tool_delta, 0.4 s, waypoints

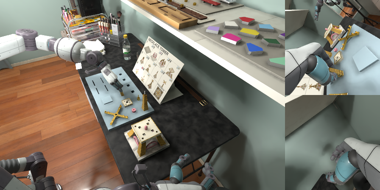R 165 544 235, 51 30 81, 85 0 -53, 45, tips 21 26 153, 30 91 154, 6 91 154. L -163 735 820, 45 89 7, -53 20 83, 0, tips 22 -42 153, 25 -71 155, 9 -54 84. Base. Camera 1540, -1 70 72, 100 2 0

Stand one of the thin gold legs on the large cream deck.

R500500500500500500499t500500500i500500500m500500500 L490492478499500499499t503482494i502518493m500500496 B500500500
